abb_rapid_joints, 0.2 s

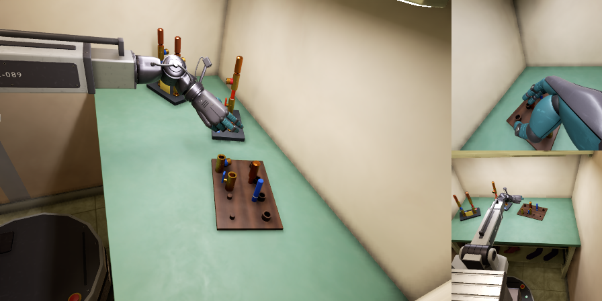R joints 2 87 77 -47 -48 123, 768 -126 179, 74 4 -67, 4 -100 -1, 46, tips 15 17 122, 24 78 123, 6 78 123, -9 32 79, -18 32 70. Torso joints 634. Base. Camera 422 -683 605, 40 66 -64, 90 -41 15
MoveAbsJ [2.4,86.8,76.7,-47.3,-47.8,122.8], vmax, fine, tool0;
g_MoveTo 46.3;
Set_thumb [15.2,16.9,121.9];
Set_index [23.9,78.0,123.2];
Set_middle [6.2,78.3,122.9];
Set_ring [-8.5,31.7,78.6];
Set_little [-18.0,32.1,70.4];
Set_torso [634.2];
Set_base [0.0,0.0,0.0];

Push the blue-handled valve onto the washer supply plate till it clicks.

MoveAbsJ [4.7,84.0,72.2,-51.1,-49.0,128.4], vmax, fine, tool0;
g_MoveTo 46.4;
Set_thumb [15.2,16.5,121.9];
Set_index [23.8,78.4,123.1];
Set_middle [6.2,78.2,122.6];
Set_ring [-8.6,31.6,77.8];
Set_little [-17.8,32.3,70.5];
Set_base [0.1,0.1,0.0];
